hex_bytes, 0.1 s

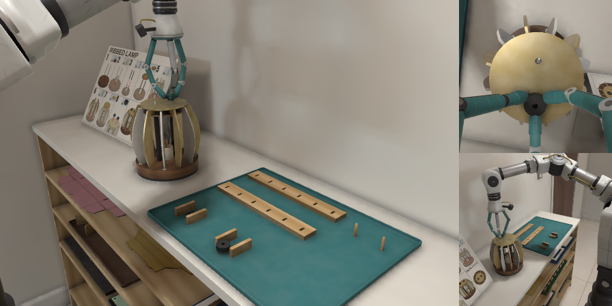R -159 272 1043, -1 100 0, -37 0 93, 20, tips 0 -17 199, 14 8 199, -15 8 199. Base. Camera 478, 0 39 92, 100 1 0

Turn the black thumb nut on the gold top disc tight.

8027FB8048077F5792E3C8007CC80E8418198137BF827814800800800
